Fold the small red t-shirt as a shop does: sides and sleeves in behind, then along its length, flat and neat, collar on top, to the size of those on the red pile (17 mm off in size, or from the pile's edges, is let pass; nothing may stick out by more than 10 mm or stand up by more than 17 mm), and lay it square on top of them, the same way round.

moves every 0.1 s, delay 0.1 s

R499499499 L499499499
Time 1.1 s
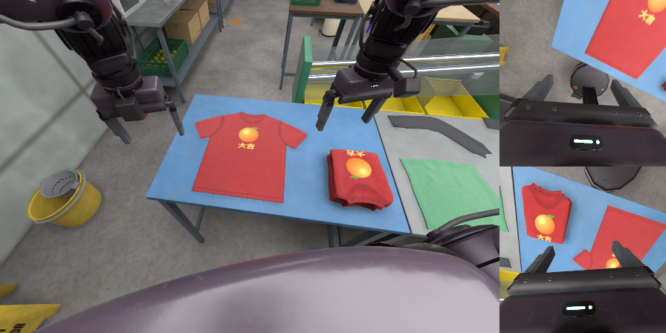C557 R555581332500600500402500478110e601499272 L444582322500600500598500522110e402501260

B503499500
R500499498 L500500498 B511497500
B522494500
B532492500
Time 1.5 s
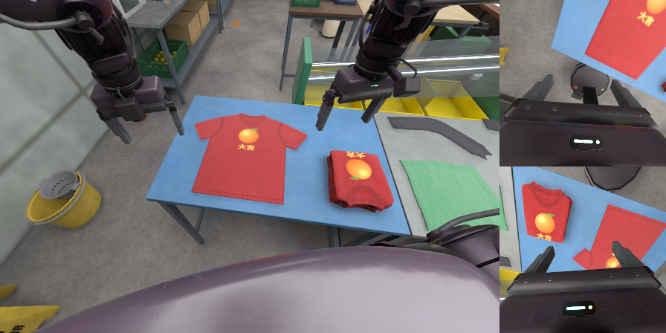C556 R555581332500600500402500478110e601499274 L444582323500600500598500522110e402502263

R500502504 B539490500
B543489500
L500499499 B542489501
B537490501
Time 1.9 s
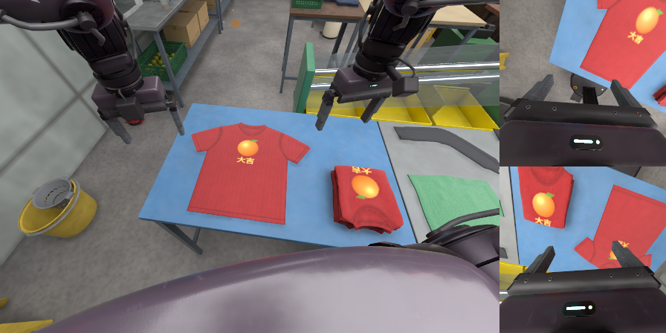C557 R555582332500600499402500478110e601499271 L444583322500600499598500522110e402501260

B530492500
B522494500
B511497500
hold
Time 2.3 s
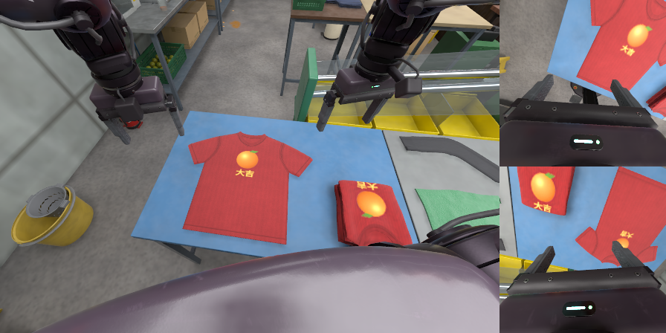C557 R555582331500600500402500478110e601499270 L444582321500600500598500522110e402501259

hold
hold
hold
hold
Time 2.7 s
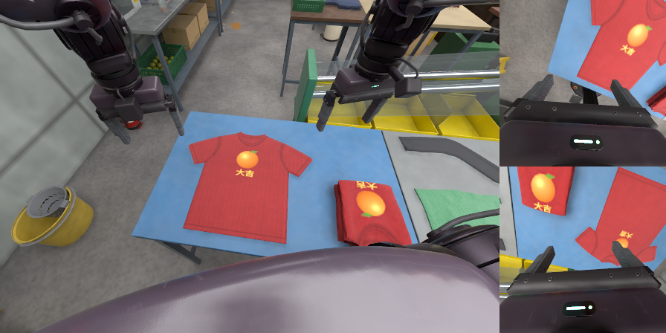C556 R555581332500600500402500478110e601499273 L444582322500600500598500522110e402501261

hold
hold
hold
hold
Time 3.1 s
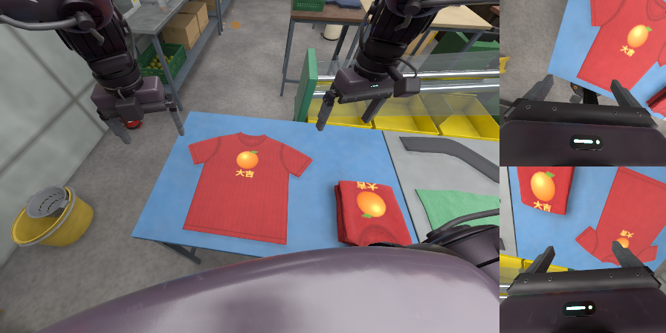C557 R555581331500600500402500478110e601499272 L444583322500600500598500522110e402501260

R500499499
R502499501
R505498503501500502500
R509497504502500503500
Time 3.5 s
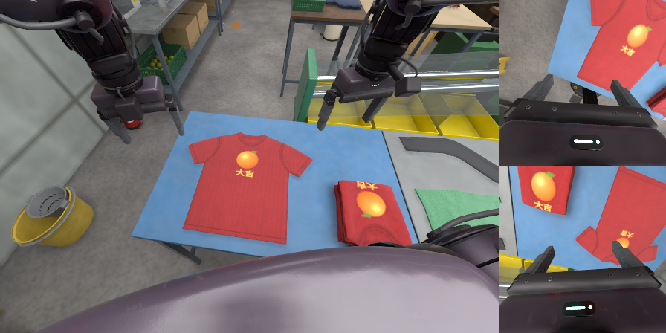C557 R556581332499600500402499478110e602500271 L444583322500600500598500522110e402501260

R514497505502499504500
R518497506502499505500
R521498507503499506500e513510490
R524500508504498507500e515513488
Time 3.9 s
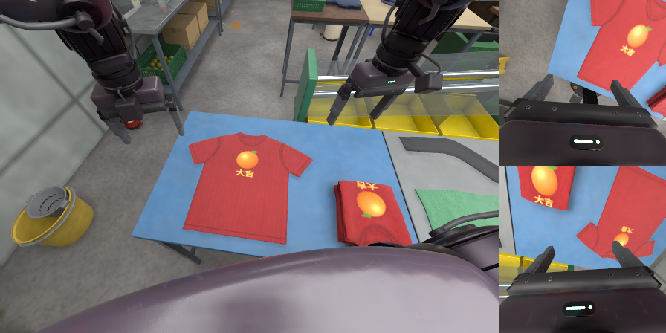C557 R564580336491599504403492477110e608504267 L444582322500600500598500522110e402501260

R525502508504498508500 L499500499
R526505508505497508500
R527510507505495509500
R525515506505494510500
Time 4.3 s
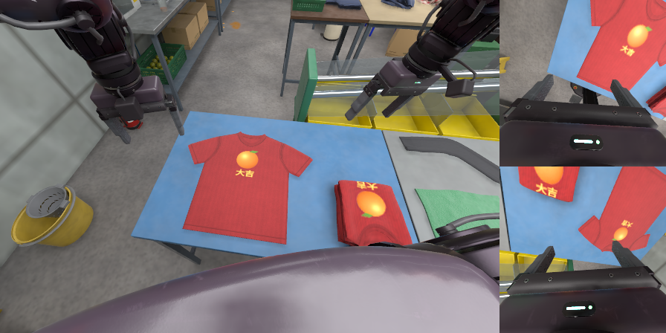C557 R576583340477597510406480471110e617514261 L444582322500600500598500522110e402501260

R522520505505493510500
R517525505506491510500e515535497
R510530505507489510500e513541501
R502535505507487510500e509543506
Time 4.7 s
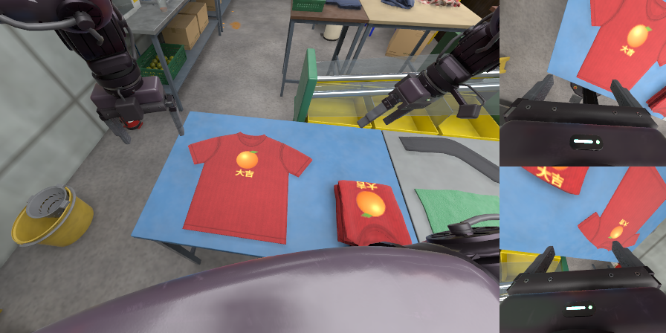C557 R584595343460590513416469456110e624531259 L444583322500600500598500522110e402502261

R493540505507484509500e505543511
R483542506508482508500e501545517
R473543506508479508500e497546522
R464541507509477507500e492543529
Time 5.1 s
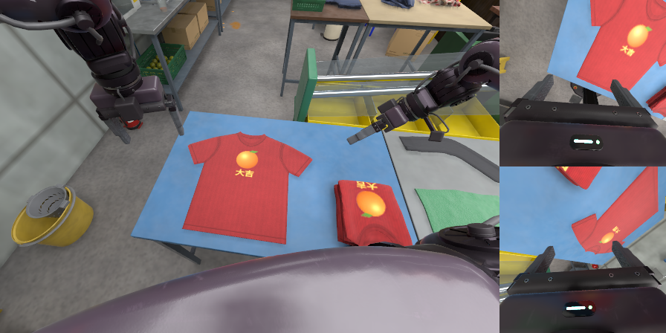C557 R577613347444582509437465431110e625549265 L444582322500600500598500522110e402501260

R457540507510475506500e486538531
R450535507512472504500e481533536
R447531506513470503500e476527540
R446527506513469501500e471520541
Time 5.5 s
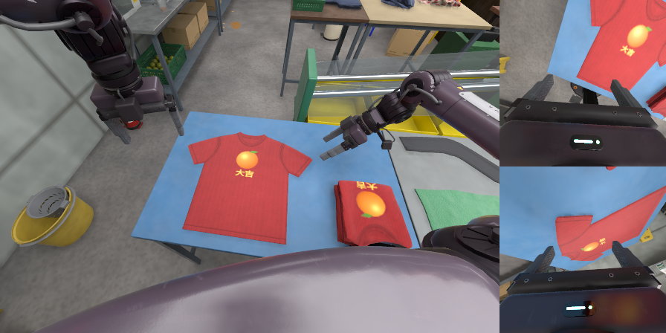C557 R556630350436577497474475407110e617564280 L444583322500600500598500522110e402501260

R448523506514468499500e468511542
R452518506516468498500e468503539
R457514506516467496500e464497539
R463510506516467494500e462492537
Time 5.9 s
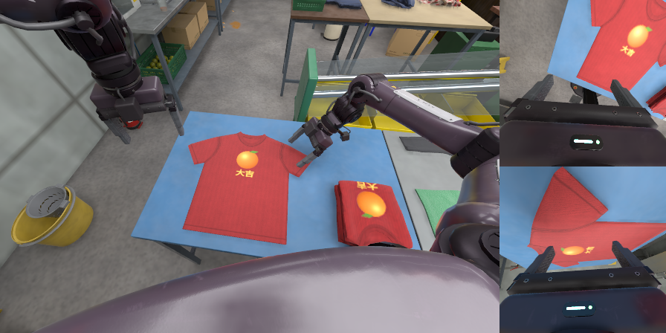C557 R535639353444581484524497403110e603566297 L444583322500600500598500522110e402501260

R469506509516468493500e462488532
R477504511516469492500e463484529
R483501513515470491500e463480524
R489497515514473491500e465479521
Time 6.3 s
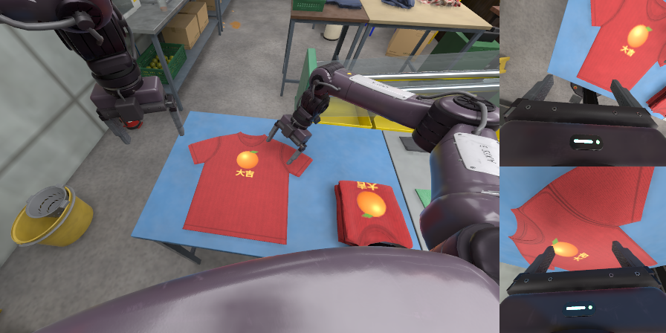C557 R524641358463591481567512427110e588559310 L444582322500600500598500522110e402501260

R494494518513475491500e466479518
R498492519512476490500e466478514
R501489519511479490500e470479511
R502487519509482491500e472482509
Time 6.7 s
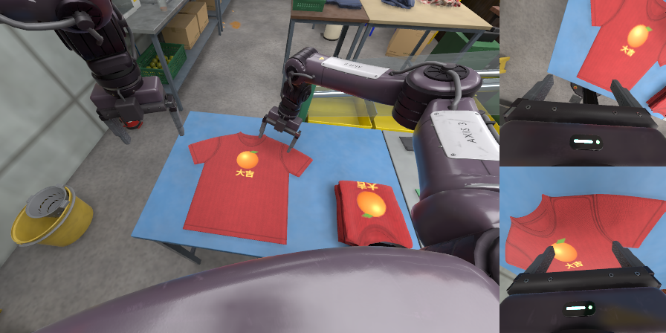C557 R523638367483598488590511458110e575549316 L444583322500600500598500522110e402501260

R503487517508484492500e475485506
R504487516507486492500e479485504
R505488513506489493500
R503489510505492495500
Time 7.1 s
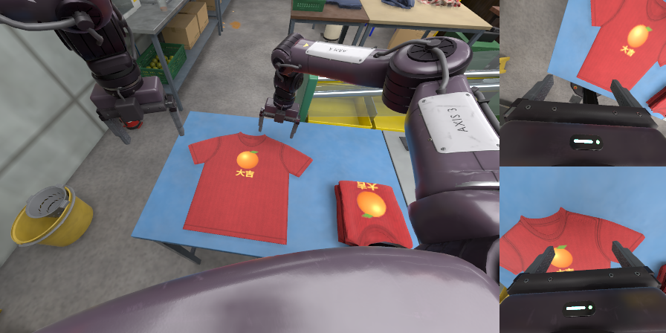C557 R525632375496600497598503480110e567542317 L444582322500600500598500522110e402501260

R502491507503494496500
R502495504502496498500
hold
hold
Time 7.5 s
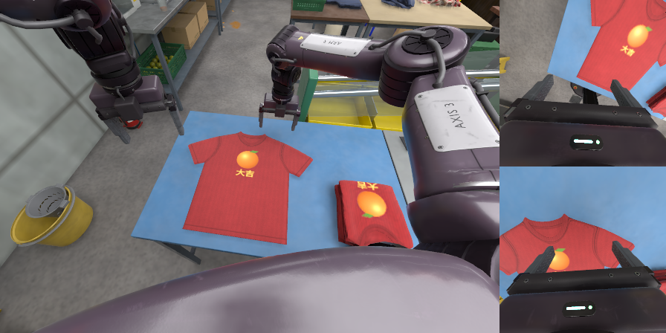C557 R525630378500600500599500486110e565540317 L444582322500600500598500522110e403501260

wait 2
R500499498
R500499497
R500498496
hold
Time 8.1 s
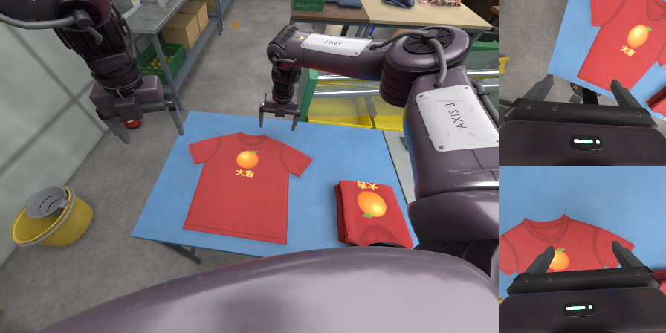C557 R525630377500600500599500486110e566540317 L444582322500600500598500522110e403501260

hold
hold
R500500499500500499460 L504501497500506500460
R500500499500500499460 L507502495500512500460
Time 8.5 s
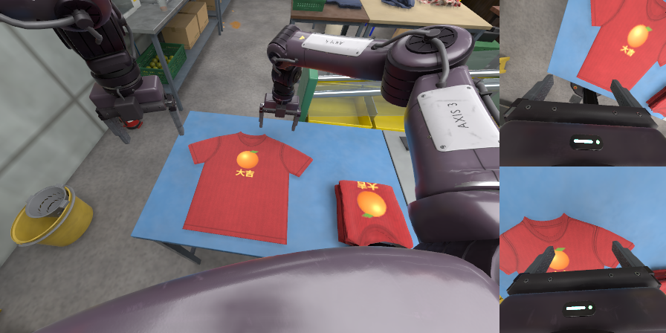C557 R525630377500600500599500486110e565540317 L445582322500600500598500518110e403501260

R500500498500500500460 L509503494500514500460
L510503493500514500460
R500500498 L512503492500515500460
R500501499500500500460 L513504492500515500473
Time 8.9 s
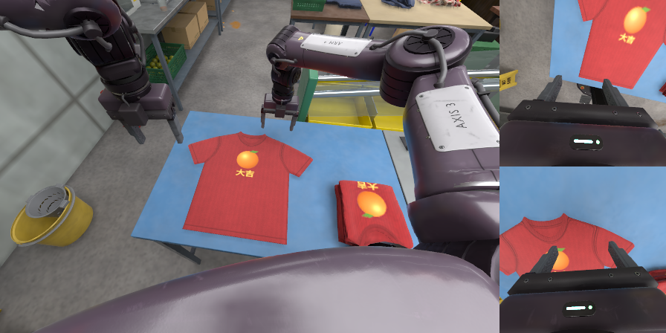C557 R525630377500600500599500486082e565540317 L449584319500600500600500496064e404501260

R500502499500500500468 L514505492500515500500e506497504
L514505491500515500500e506496504
R500501499 L515505490500515500500e506498504
R500502499 L517507489500516500500e506500505
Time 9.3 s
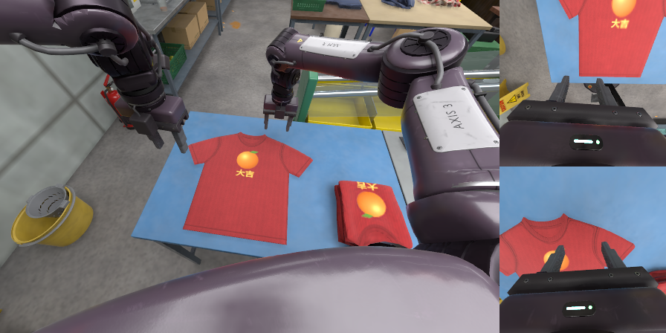C557 R525632377500600500599500486058e565541318 L456587316500600500596500473050e406500261

R500503499 L518507490500516499500e507500506
R500502499 L518507490500516499500
R500502499 L518508489500517500500
R500503499 L518509488500517500500
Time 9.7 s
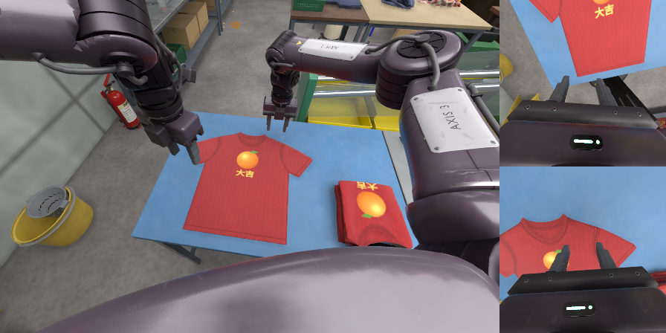C557 R525633378500600500599500486050e564542318 L464591312500600500586500449050e409500264

R500503499 L519509488500517500500
R499503499 L519509488500517500500
R499504498 L520510488500517499500
R499504498 L519511488500518499500
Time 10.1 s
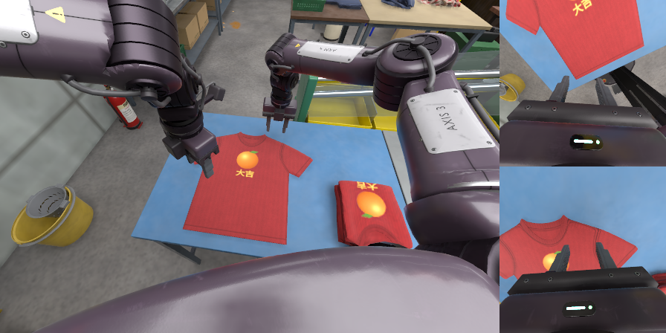C557 R525635378500600500599500486050e563543318 L473595307500600499570500428050e413500267

R499504499 L519511488501518500500e515499508
R500504499 L519512488501518500500e517499508
R500504499 L519513488500518500500e516502509
R499504500 L519513489500518500500e515503510
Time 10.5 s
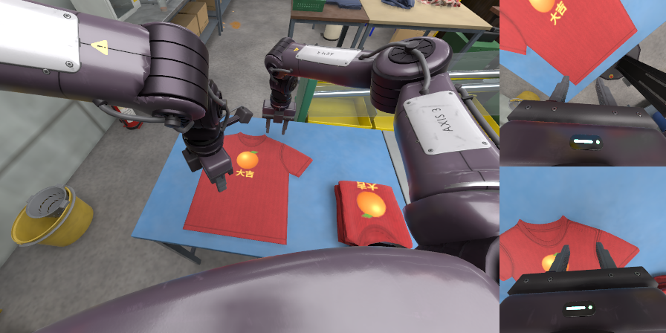C557 R524637378500600500599500486050e563544318 L481601302500600500547500412050e419500271

R499504499 L518513489500518500500e516503509
R499504499 L517513488500518499500e516503509
R499504499 L516514489500518499500
R499504499 L516515489500518500500
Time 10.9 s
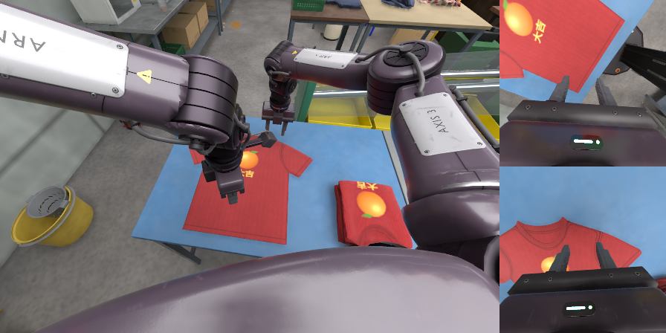C557 R524640379500600500599500486050e561545318 L489607298500600500520500402050e427501274

R500505499 L515515489500519500500
R499505499 L515515490500519500500
R498504499 L513515491500518500500
R499504499 L513516490500518499500e517505505
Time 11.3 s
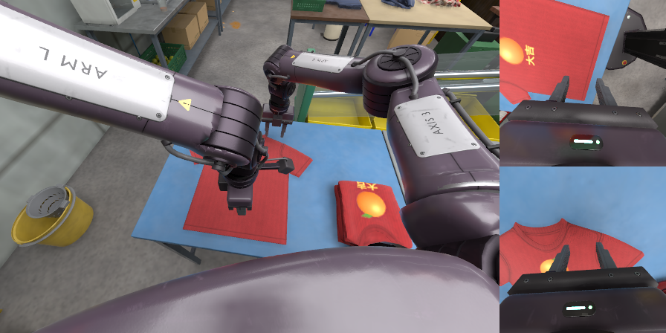C557 R524642379500600500599500486050e560547319 L496614294499600500491500400050e435503278

R499504499 L512516491500518499500
R499504498 L511515492500518500500
R499504499 L510515492500518500500
R499504499 L509516492501518500500
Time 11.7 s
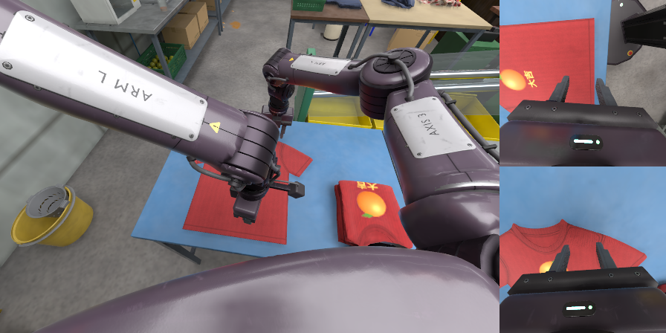C557 R524644379500600500599500486050e559548319 L501621290500600499464499407050e443505280

R499504499 L508516492500518499500
R499504499 L508516493500518499500
R499504499 L506516494500518500500
R499504499 L506516494500518500500
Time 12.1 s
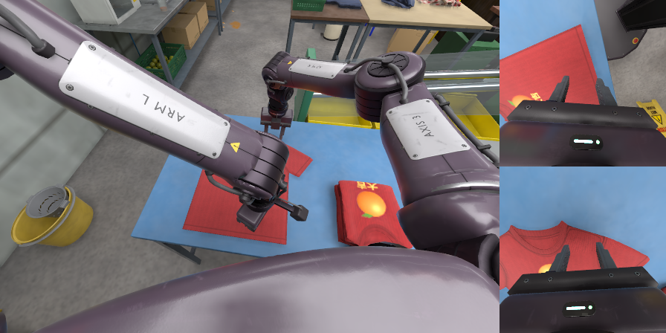C557 R523646379500600500599500486050e558550319 L505629288500600500439499421050e449508282

R499503498 L505515494500517500500e508514508
R499503498 L504514495501517500500e503519511
R499503499 L504514496501517499500e501519511
R499503499 L503515495500517499500e502519509
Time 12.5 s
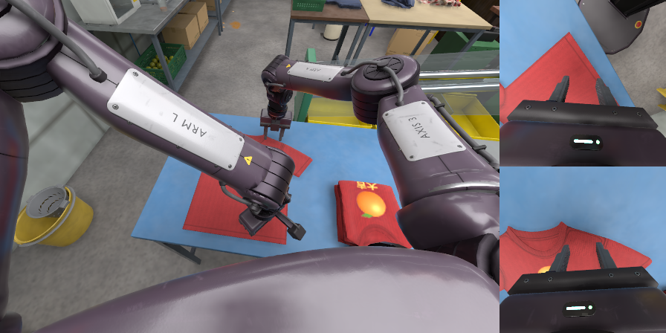C557 R523649380500600500599500486050e557551319 L507636286500600500420500440050e452515286

R500502499 L502514495500516500500e500519509
R500502498 L502513496500516500500e500519508
R499502498 L502512497500516500500e500517507
R499502498 L501512497500516500500e499518507
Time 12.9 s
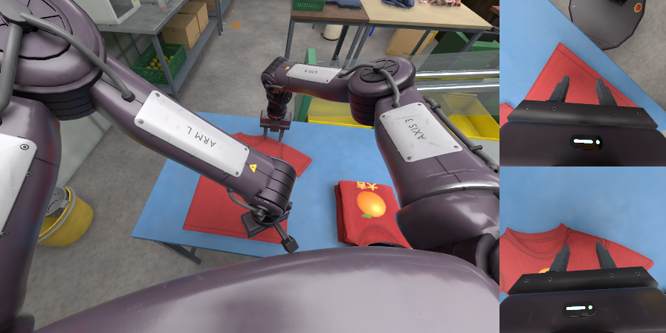C557 R523650380500600500599500486050e556552319 L509642285500600499408500462050e453523289

R500501499 L501511497501516500500e499516506
R500501499 L500510497500515500500e499517505
R499501498 L500509497500515500500e497517505
R499500498 L500509498500515499500e495517505
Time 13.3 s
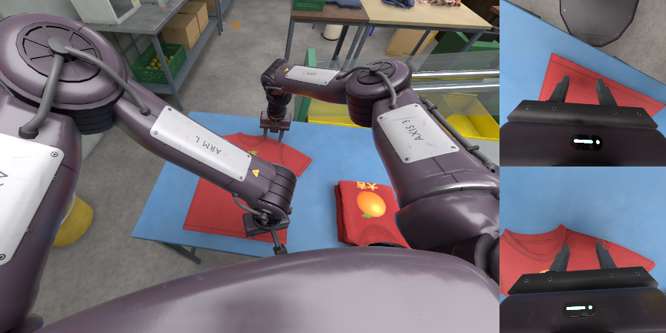C557 R523651380500600500599500486050e556553319 L509647284500600500401500485050e452531292

R499500498 L500508498500514500500e494516505
L499507498501514500500e494515504
L499506498501514500500e495514503
R500499499 L500505498500513500500
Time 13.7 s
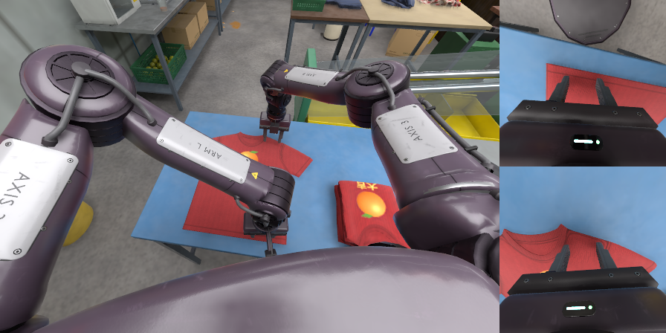C557 R523652380500600500599500486050e556553319 L509651283500600500400500507050e450537293

L500502499500508500500
hold
hold
hold
hold
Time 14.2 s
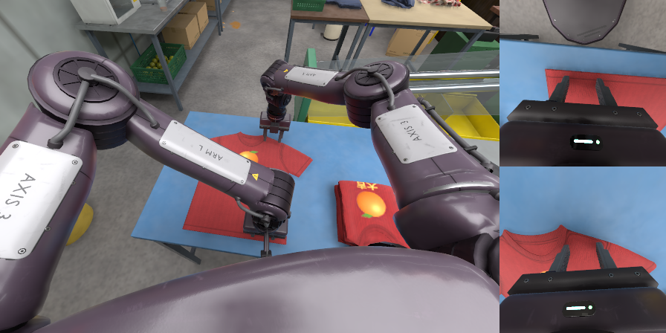C557 R523652380500600500599500486050e555553319 L509651283500600500401500514050e451538293

L499499498
L498499498
hold
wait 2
R500500498 L500501499e498505501
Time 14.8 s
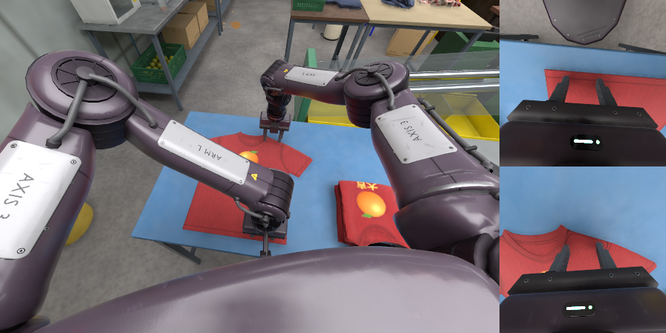C557 R523652380500600500599500486050e555553319 L509651283500600500401500514050e451538293

R500502498 L500502499e495510502
R499504498 L499504499e495512502
R499504498 L499505499e495511502
R500504497 L499505498e497510501
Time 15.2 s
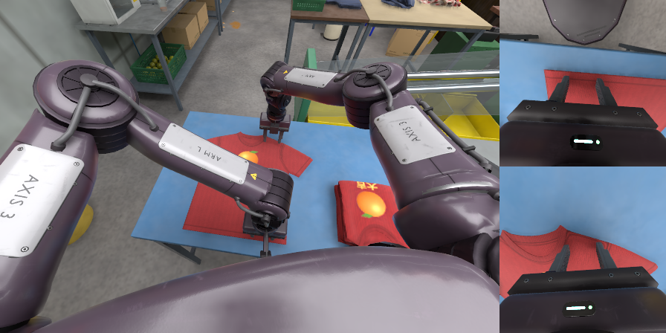C557 R523653380500600500599500486050e554554319 L509653283500600500401500514050e449542294

R500504497 L500504498e497510501
R500503498 L500504499e496512501
R500502498 L500503499e496510501
R500502498 L499502499e498508500
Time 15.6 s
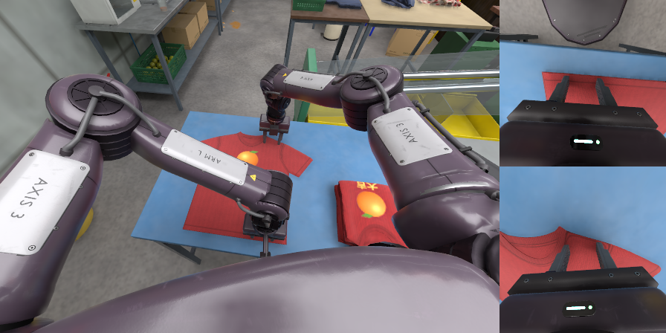C557 R523655380500600500599500486050e554555319 L509655283500600500401500514050e448546294

Le499505500
hold
hold
R500502498500500500497 L499502499500500500496
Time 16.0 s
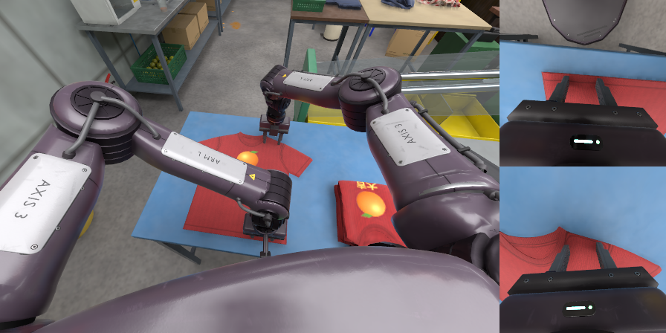C557 R523655381500600500599500486050e554555319 L509655284500600500401500514050e447547295

hold
R500502498500500500497
hold
R500502498500500499497
hold
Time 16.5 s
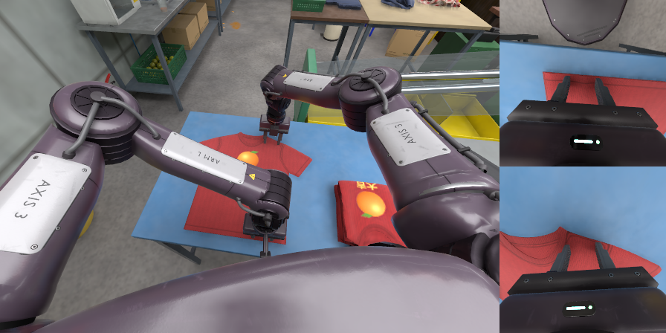C557 R523655381500600500599500486047e554555319 L509655284500600500401500514046e447547295

hold
hold
hold
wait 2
R501502498500500500503
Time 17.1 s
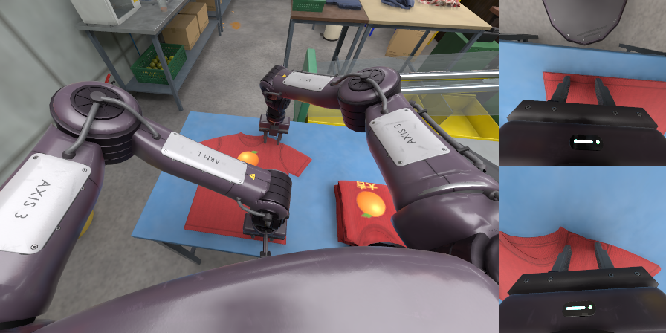C557 R523655381500600500599500486044e554556319 L509655284500600500401500514046e447547295

hold
hold
hold
hold
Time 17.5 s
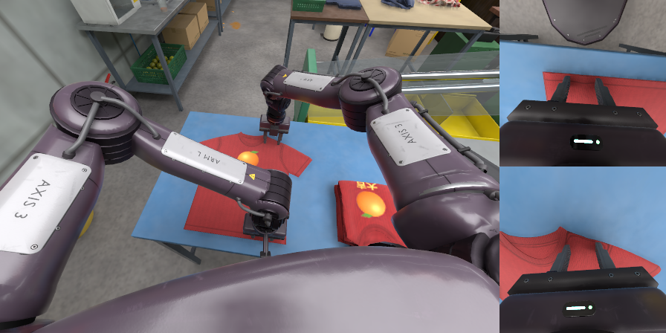C557 R523655381500600500599500486047e554555319 L509655284500600500401500514046e447547295

R500502498500500499497
hold
hold
R500502498500500500500
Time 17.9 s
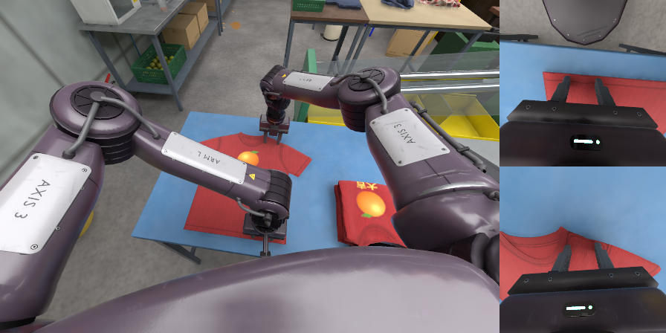C557 R523655381500600500599500486044e554555319 L509655284500600500401500514046e447547295

hold
hold
hold
R500502498500500500503
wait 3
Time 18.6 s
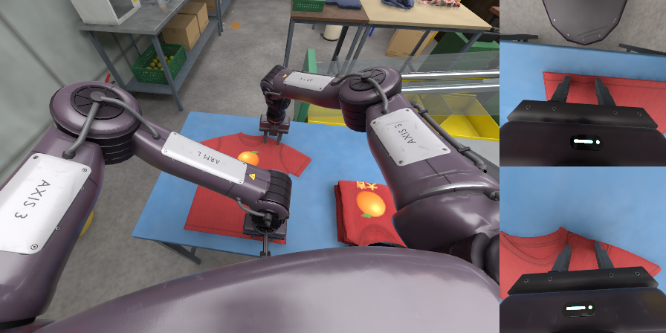C557 R523655381499600500599501486044e554555319 L509655284500600500401500514046e447547295

R500502498500500499503
R500502498500500499497
hold
hold
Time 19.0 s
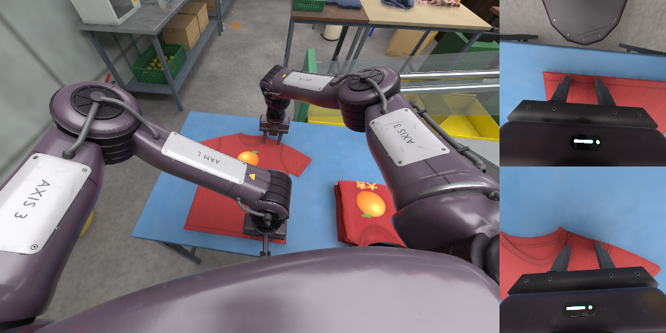C557 R523655381500600500599500486044e554556319 L509655284500600500401500514046e447547295

hold
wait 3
R501502498500500500503
hold
hold
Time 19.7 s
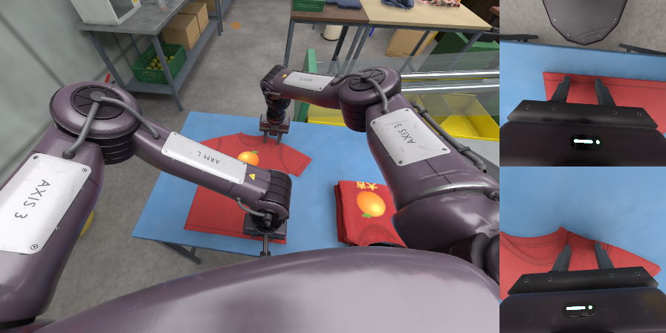C557 R523655381499600500599501486044e554555319 L509655284500600500401500514046e447547295

hold
hold
R500502498500500499497
hold
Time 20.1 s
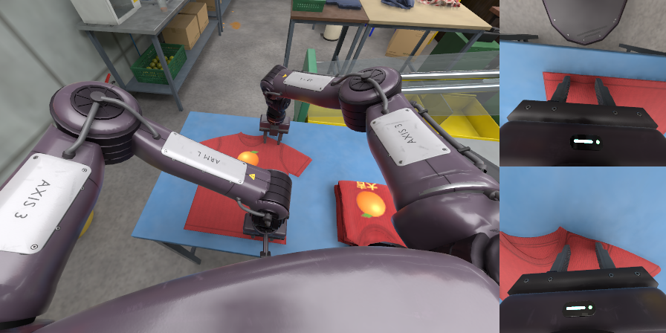C557 R523655381500600500599500486047e554556319 L509655284500600500401500514046e447547295

hold
R500502498500500500496
hold
R501502497500500500503
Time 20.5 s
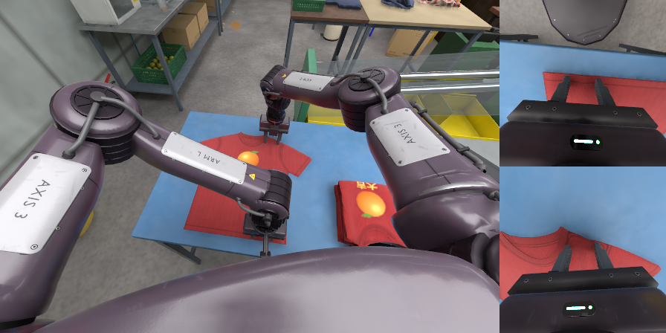C557 R523655381500600500599500486043e554556319 L509655284500600500401500514046e447547295

hold
hold
hold
hold
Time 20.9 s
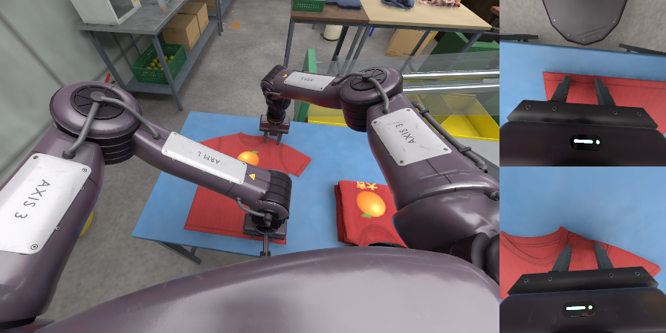C557 R523655381500600500599501486046e555555319 L509655283500600500401500514046e447547295

R500502498500500499496 L499502499500500500496
hold
hold
hold
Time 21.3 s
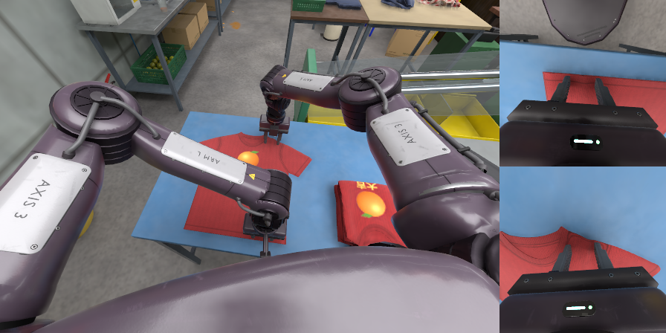C557 R523655381500600500599500486042e554555319 L509655284500600500401500514042e447547295

L499502499500500500497
hold
R500502498500500500496 L499502499500500500497
hold
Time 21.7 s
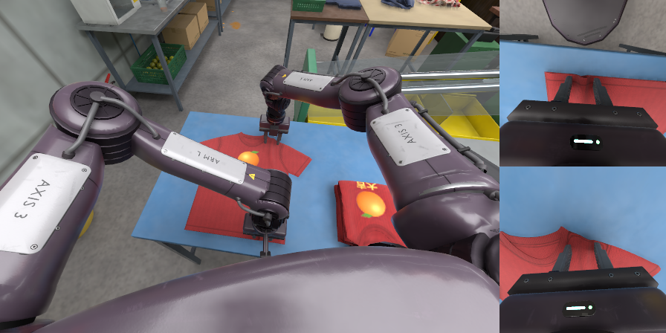C557 R523655381500600500599500486038e554555319 L509655284500600500401500514037e447547295

hold
R501502498500500500496 L499502499500500500497
hold
hold
